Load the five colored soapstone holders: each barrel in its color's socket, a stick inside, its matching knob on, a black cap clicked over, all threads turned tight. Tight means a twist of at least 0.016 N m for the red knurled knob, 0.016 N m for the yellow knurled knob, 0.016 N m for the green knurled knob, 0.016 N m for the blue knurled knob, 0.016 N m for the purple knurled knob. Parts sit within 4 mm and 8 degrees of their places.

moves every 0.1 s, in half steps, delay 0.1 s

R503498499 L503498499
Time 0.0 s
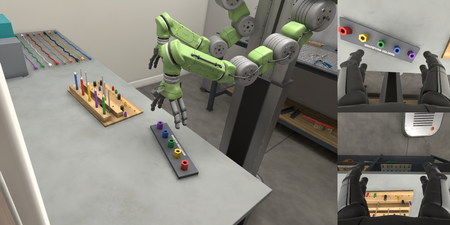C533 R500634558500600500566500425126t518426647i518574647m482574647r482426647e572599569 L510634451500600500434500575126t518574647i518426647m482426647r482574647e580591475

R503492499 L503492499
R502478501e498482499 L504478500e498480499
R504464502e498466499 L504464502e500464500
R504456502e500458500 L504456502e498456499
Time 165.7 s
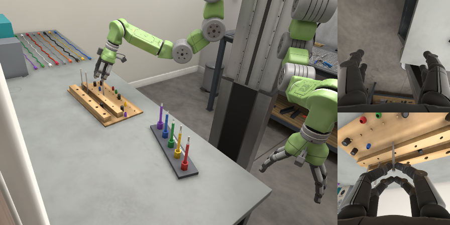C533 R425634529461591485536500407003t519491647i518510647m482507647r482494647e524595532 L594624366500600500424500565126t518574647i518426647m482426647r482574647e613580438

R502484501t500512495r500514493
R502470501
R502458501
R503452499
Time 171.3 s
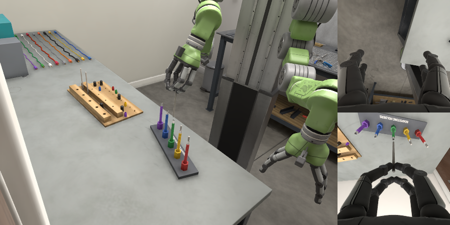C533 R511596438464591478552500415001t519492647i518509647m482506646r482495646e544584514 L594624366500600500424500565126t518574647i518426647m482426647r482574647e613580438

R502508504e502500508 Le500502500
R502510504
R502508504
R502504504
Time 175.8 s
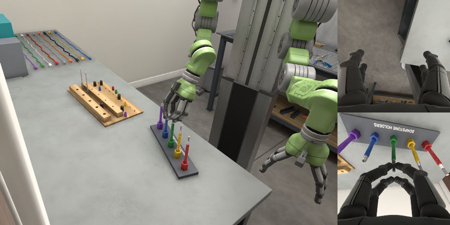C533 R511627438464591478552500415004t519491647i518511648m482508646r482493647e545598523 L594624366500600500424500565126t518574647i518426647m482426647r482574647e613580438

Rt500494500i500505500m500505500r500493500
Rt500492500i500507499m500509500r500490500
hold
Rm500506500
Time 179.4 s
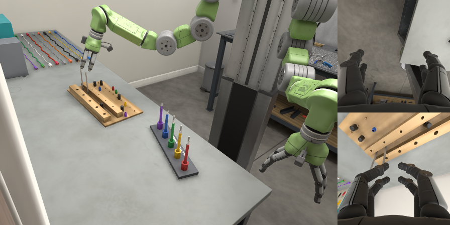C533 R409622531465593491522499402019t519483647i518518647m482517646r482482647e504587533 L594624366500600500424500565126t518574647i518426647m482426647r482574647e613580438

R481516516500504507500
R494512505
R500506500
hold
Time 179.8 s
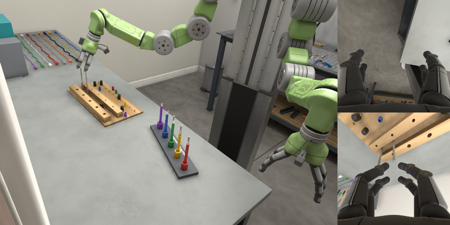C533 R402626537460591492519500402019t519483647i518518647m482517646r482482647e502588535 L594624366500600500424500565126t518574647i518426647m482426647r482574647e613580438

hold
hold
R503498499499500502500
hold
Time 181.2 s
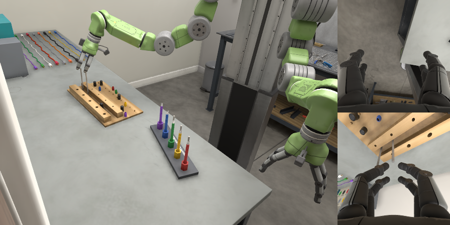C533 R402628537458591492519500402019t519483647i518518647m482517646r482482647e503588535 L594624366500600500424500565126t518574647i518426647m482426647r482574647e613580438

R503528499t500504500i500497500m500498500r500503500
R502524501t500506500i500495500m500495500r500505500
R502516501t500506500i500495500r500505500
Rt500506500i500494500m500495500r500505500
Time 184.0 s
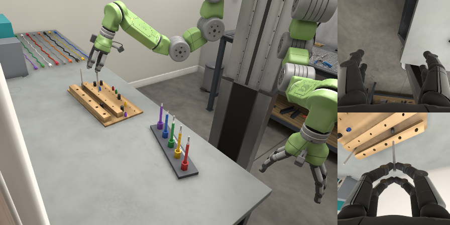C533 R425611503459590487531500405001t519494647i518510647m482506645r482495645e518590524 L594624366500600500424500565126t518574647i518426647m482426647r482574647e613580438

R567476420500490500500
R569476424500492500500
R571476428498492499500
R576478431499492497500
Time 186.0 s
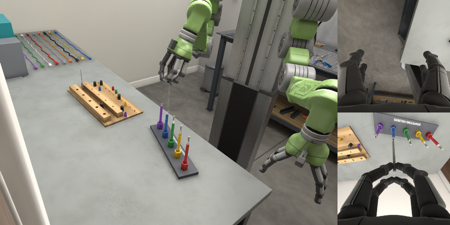C533 R506596453464591478553500415001t519494647i518510647m482506645r482495645e545586526 L594624366500600500424500565126t518574647i518426647m482426647r482574647e613580438

hold
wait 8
R498498503
hold
hold
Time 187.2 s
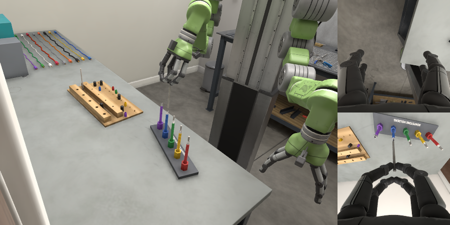C533 R505596453464591478553500415001t519494647i518510647m482506645r482495645e545586526 L594624366500600500424500565126t518574647i518426647m482426647r482574647e613580438

R501500503
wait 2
R501502503
R502506501
R502508501
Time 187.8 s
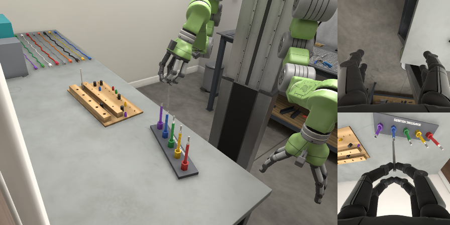C533 R505596453464591478553500415001t519494647i518510647m482506645r482495645e545587526 L594624366500600500424500565126t518574647i518426647m482426647r482574647e613580438

R502508501
hold
R501502503
hold
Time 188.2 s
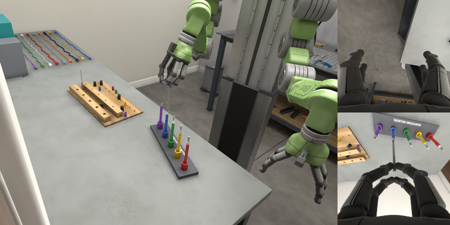C533 R505598453464591478553500415001t519494647i518510647m482506645r482495645e545588526 L594624366500600500424500565126t518574647i518426647m482426647r482574647e613580438

hold
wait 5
R502500501
R502502501
R500504500
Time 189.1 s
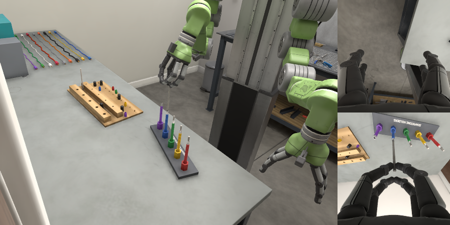C533 R506599453464591478553500415001t519494647i518510647m482506645r482495645e545588526 L594624366500600500424500565126t518574647i518426647m482426647r482574647e613580438

R499504502
R501504503
R501506503
R501508503
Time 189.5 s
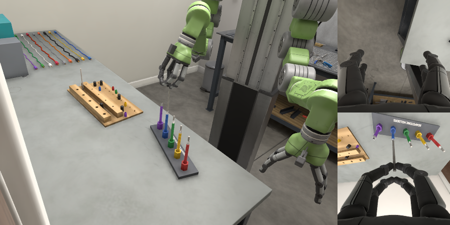C533 R505600453464591478553500415001t519494647i518510647m482506645r482495645e545589526 L594624366500600500424500565126t518574647i518426647m482426647r482574647e613580438

R501508503
hold
hold
hold
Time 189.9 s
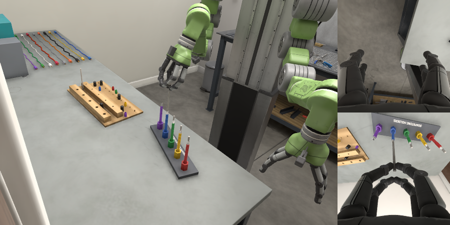C533 R505601453464591478553500415001t519494647i518510647m482506645r482495645e545590527 L594624366500600500424500565126t518574647i518426647m482426647r482574647e613580438

R501510503
R501524503
R499536504
R499546504
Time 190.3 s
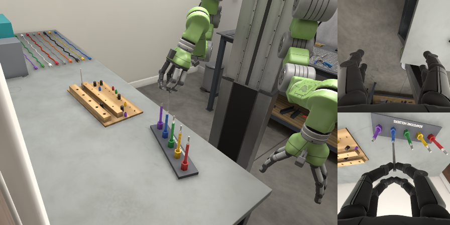C533 R506605453464591478553500415001t519494647i518510647m482506645r482495645e545591527 L594624366500600500424500565126t518574647i518426647m482426647r482574647e613580438

R499552504
R501550503
R502550504
R499550504
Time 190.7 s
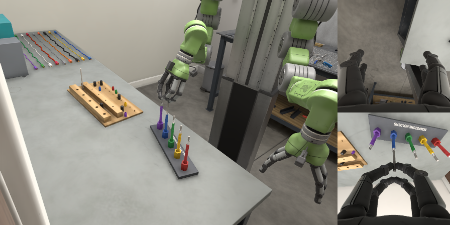C533 R505615453464591478553500415001t519494647i518510647m482506645r482495645e546597531 L594624366500600500424500565126t518574647i518426647m482426647r482574647e613580438

R499546504
R499538504
R501526503t500511495i500481491r500512494
R501514503
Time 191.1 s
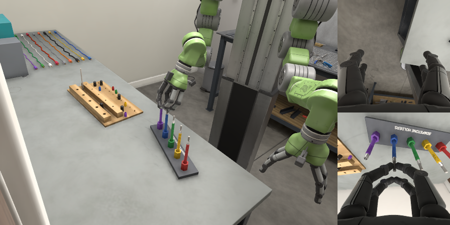C533 R505626453464591478553500415001t519494647i518510647m482506645r482495645e547600535 L594624366500600500424500565126t518574647i518426647m482426647r482574647e613580438

R501506503
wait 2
R501500503t500506497i500490496m500494497r500506497
R501498503t500501500i500499500m500499500r500501500
Rt500499500i500501500m500501500r500499500
Rt500499500i500502500m500502500r500499500
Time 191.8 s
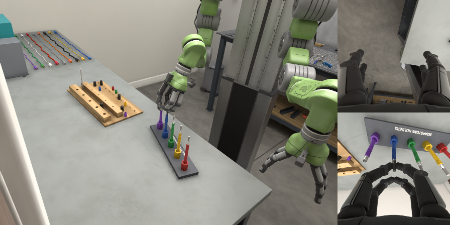C533 R505627453464591478553500415003t519492647i518511648m482507646r482494646e548600535 L594624366500600500424500565126t518574647i518426647m482426647r482574647e613580438

Rt500498499i500502499r500498499
Rt500497500i500502500m500503500r500497500
Rt500491499i500507499m500509500r500491500
Rt500491500m500509501r500491501
Ri500504500r500492501
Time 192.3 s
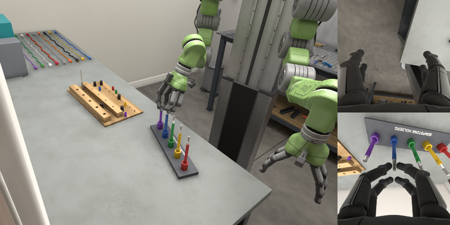C533 R505627453464591478553500415010t519488647i518514647m482511646r482490646e548600535 L594624366500600500424500565126t518574647i518426647m482426647r482574647e613580438

Rt500498500i500501500
Ri500499500
R501486503
R501472503
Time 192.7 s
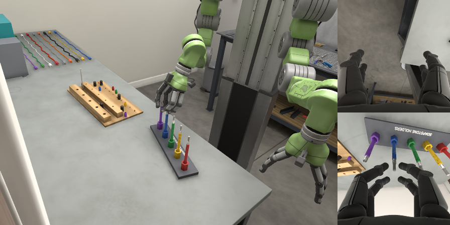C533 R505627453464591478553500415021t519482647i518519647m482517646r482483646e548600535 L594624366500600500424500565126t518574647i518426647m482426647r482574647e613580438

R496464502
R488464507501500498500
R466472521507504490500
R442484535511508483500
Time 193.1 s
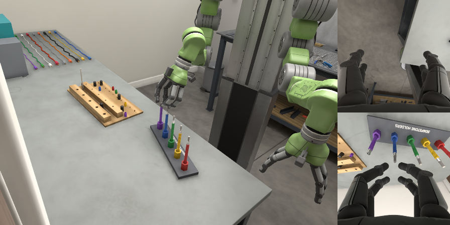C533 R505621454465591478553500415020t519482647i518518647m482517646r482482646e547599533 L594624366500600500424500565126t518574647i518426647m482426647r482574647e613580438

R420494547513510477500
R408502553515510474500
R403506557515510474500
R403506560513510475500
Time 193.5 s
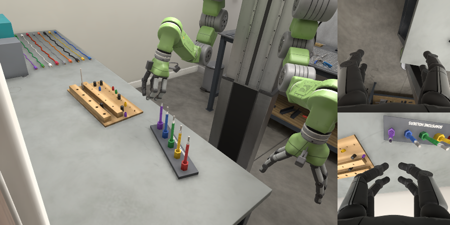C533 R491618462477596487548500412020t519482647i518518647m482517646r482482646e542594525 L594624366500600500424500565126t518574647i518426647m482426647r482574647e613580438

R407504562509512480500
R410504564509512484500
R415504568507510490500
R416502569505510496500
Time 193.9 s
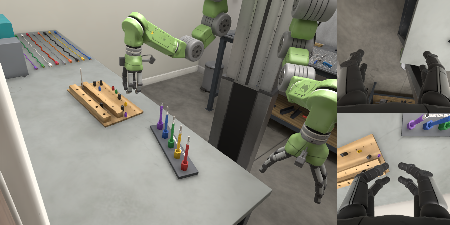C533 R468620477496600497539499408020t519482647i518518647m482517646r482482646e529586519 L594624366500600500424500565126t518574647i518426647m482426647r482574647e613580438

R418502570502512501500
R419502573499512504500
R419502573500512507500
R421502572500512510500
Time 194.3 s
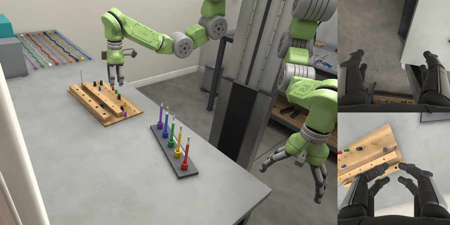C533 R452621490499600499532499405020t519482647i518518647m482517646r482482646e518584519 L594624366500600500424500565126t518574647i518426647m482426647r482574647e613580438

R423500573498510513500
R425500574496510517500
R426500576496512519500
R426500576498512521500
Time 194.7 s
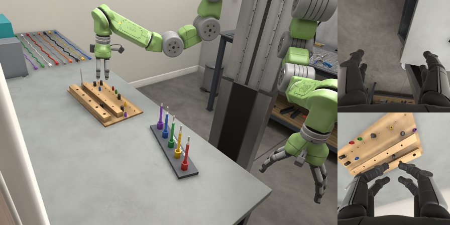C533 R432621508491600497523499403020t519482647i518518647m482517646r482482646e509585523 L594624366500600500424500565126t518574647i518426647m482426647r482574647e613580438

R426500576498512521500
R428500574498512521500
R428498574498512521500
R428498574499512523500
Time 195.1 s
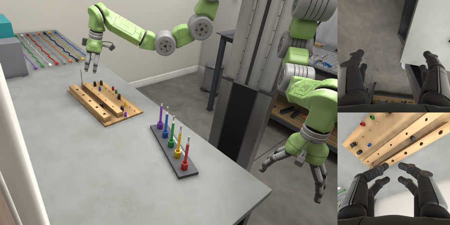C533 R415622525477597496514500401020t519482647i518518647m482517646r482482646e502586529 L594624366500600500424500565126t518574647i518426647m482426647r482574647e613580438

R430500571499512523500
R435502567498510521500
R446508555500508517500
R458514539500508514500
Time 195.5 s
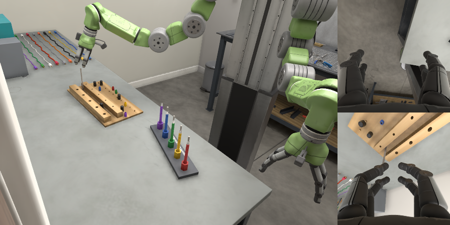C533 R399622541464593497506499400020t519482647i518518647m482517646r482482646e496585536 L594624366500600500424500565126t518574647i518426647m482426647r482574647e613580438

R476518520
R493518507501502506500
hold
R502502497
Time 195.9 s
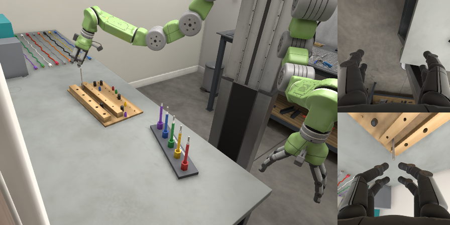C533 R393626548458591499502500400020t519482647i518518647m482517646r482482646e494584538 L594624366500600500424500565126t518574647i518426647m482426647r482574647e613580438

hold
hold
hold
hold
hold
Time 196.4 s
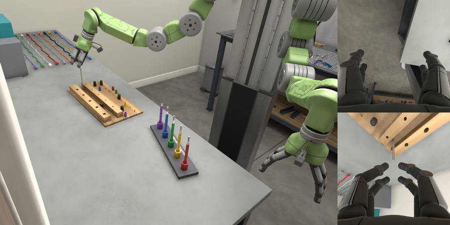C533 R392626548458591499502500400020t519482647i518518647m482517646r482482646e494585538 L594624366500600500424500565126t518574647i518426647m482426647r482574647e613580438

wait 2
R506496499
R507496497
R504496498
hold
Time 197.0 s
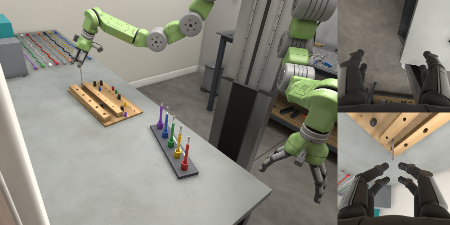C533 R393626547457590499502500400020t519482647i518518647m482517646r482482646e494585537 L594624366500600500424500565126t518574647i518426647m482426647r482574647e613580438

hold
R502508501
R502518501
R503524502
R503528502t500503500i500497500m500498500r500503500
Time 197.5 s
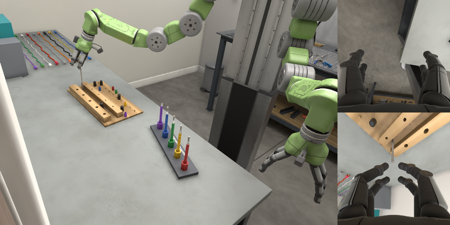C533 R393628547458591499502500400020t519482647i518518647m482517646r482482646e494586537 L594624366500600500424500565126t518574647i518426647m482426647r482574647e613580438

R502524501t500505500i500495500m500496500r500505500
R502516501t500505500i500495500
Rt500505500i500495500m500496500r500505500
R504502501t500505500i500495500m500496500r500505500
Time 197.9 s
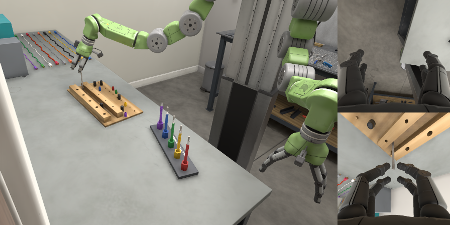C533 R392634547457591499502500400012t519486647i518514647m482515646r482486647e495587537 L594624366500600500424500565126t518574647i518426647m482426647r482574647e613580438

Rt500505500i500495500m500496500r500505500
Rt500505500i500495500m500495500r500505500
Rt500501500i500499500m500495500r500505500
Rt500500499m500495500r500505500
